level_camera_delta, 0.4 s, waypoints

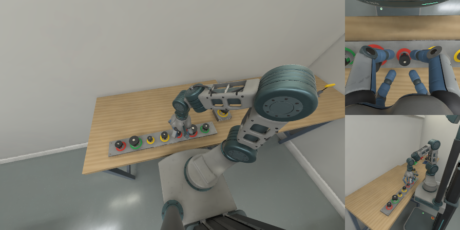R 44 616 304, 0 100 0, -84 0 54, 55, tips 0 -37 157, 36 0 157, 0 36 157, -36 0 157. Base. Head -12 56. Camera 685, 0 83 56, 100 0 0

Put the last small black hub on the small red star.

R553412512500500500520t500491500i511500500m500510500r490500500 B500500500 E501499
